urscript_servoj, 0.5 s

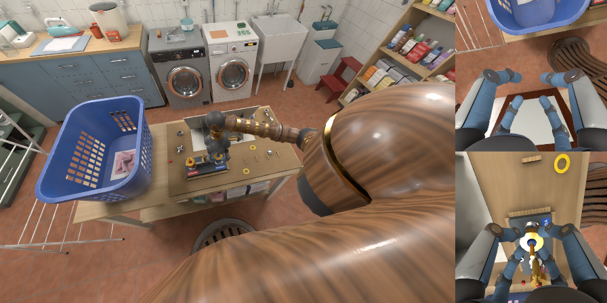R joints 63 51 -101 125 52 -104 -51, 500 -190 907, 0 0 -100, -38 93 0, 44, tips 0 -29 178, 31 1 178, 1 34 179, -32 1 178. L joints 102 100 -65 132 115 -100 144, 385 480 1306, 0 0 -100, 34 -94 0, 60, tips 0 40 178, 40 0 178, 0 -40 179, -40 0 178. Torso joints 421. Base. Head -28 58. Camera 94 -31 1651, 46 -25 -85, -47 -88 0
servoj([1.1068, 0.8985, -1.7549, 2.1889, 0.9155, -1.8116, -0.8948]) # right
rq_move(198) # right
set_thumb([0.000, -0.029, 0.178]) # right
set_index([0.031, 0.001, 0.178]) # right
set_middle([0.001, 0.034, 0.179]) # right
set_ring([-0.032, 0.001, 0.178]) # right
servoj([1.7751, 1.7538, -1.1422, 2.2968, 1.9997, -1.7529, 2.5187]) # left
rq_move(177) # left
set_thumb([0.000, 0.040, 0.178]) # left
set_index([0.040, 0.000, 0.178]) # left
set_middle([0.000, -0.040, 0.179]) # left
set_ring([-0.040, 0.000, 0.178]) # left
set_torso([0.421])
set_base([0.000, 0.000, 0.0000])
set_head([-0.4889, 1.0164])

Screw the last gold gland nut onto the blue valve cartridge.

servoj([1.1532, 0.6551, -1.6419, 2.1951, 0.7354, -2.0077, -0.0652]) # right
rq_move(218) # right
set_thumb([0.001, -0.017, 0.172]) # right
set_index([0.016, 0.003, 0.171]) # right
set_middle([0.000, 0.016, 0.171]) # right
set_ring([-0.016, 0.000, 0.171]) # right
servoj([1.7730, 1.7575, -1.1384, 2.2931, 2.0041, -1.7550, 2.5188]) # left
set_index([0.040, 0.000, 0.179]) # left
set_middle([0.000, -0.040, 0.178]) # left
set_ring([-0.040, 0.000, 0.179]) # left
set_torso([0.419])
set_base([0.000, 0.000, -0.0001])
